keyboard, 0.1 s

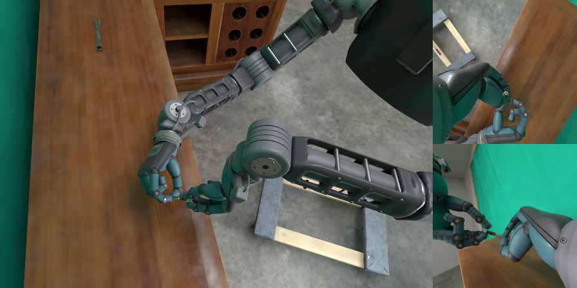R -29 573 184, 33 42 -85, -62 -58 -53, 0, tips 18 35 106, 20 50 107, 6 45 63, -10 43 56. L 14 539 186, -82 56 11, -52 -82 24, 5, tips 15 -37 124, 24 -58 125, 6 -57 125, -10 -41 58. Base. Camera 1629, 11 85 51, 99 -13 0

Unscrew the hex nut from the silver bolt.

L> i10 q7 l1 x5
